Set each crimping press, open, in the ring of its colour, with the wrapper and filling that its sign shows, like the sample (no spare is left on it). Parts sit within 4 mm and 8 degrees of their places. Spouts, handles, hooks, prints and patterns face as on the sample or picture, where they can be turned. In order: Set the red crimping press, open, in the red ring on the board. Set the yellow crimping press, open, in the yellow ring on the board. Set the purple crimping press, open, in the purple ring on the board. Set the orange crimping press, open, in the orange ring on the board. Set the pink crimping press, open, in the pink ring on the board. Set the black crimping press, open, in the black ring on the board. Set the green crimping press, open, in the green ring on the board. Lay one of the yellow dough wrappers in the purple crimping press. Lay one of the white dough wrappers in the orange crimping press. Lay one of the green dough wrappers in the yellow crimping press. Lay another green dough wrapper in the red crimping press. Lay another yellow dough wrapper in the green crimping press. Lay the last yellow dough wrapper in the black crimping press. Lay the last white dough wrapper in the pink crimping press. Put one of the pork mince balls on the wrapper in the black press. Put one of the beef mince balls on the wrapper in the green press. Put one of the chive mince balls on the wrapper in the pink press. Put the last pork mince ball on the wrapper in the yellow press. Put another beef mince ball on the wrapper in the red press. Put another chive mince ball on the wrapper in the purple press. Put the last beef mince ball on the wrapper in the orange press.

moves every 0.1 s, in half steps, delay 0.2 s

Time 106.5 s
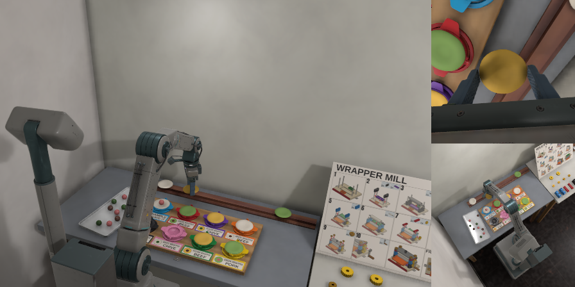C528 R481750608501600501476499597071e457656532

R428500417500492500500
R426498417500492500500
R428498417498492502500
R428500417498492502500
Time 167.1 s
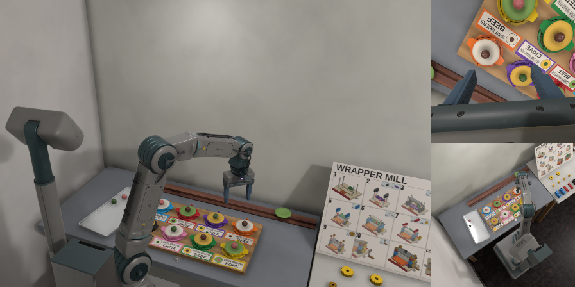C528 R532725557500600500407500464080e467646502

hold
hold
hold
hold
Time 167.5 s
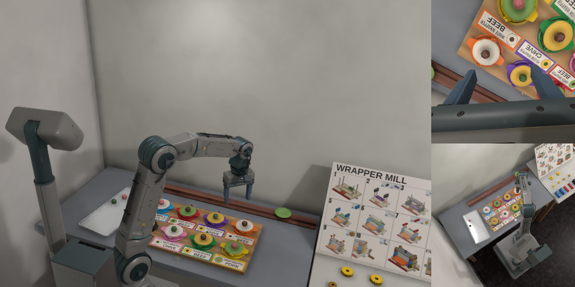C528 R532725557500600500407500464080e467646502

done
